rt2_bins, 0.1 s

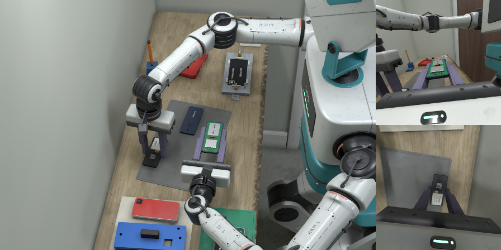R 565 -42 18, 0 0 -100, 96 -30 0, 45. L 390 -21 113, -18 -98 0, -98 18 0, 47. Base. Camera 414 1107 1428, 3 -66 -75, -100 0 -4

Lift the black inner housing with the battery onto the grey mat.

0 128 128 128 128 128 128 142 128 128 128 128 128 128 181 128 128 128
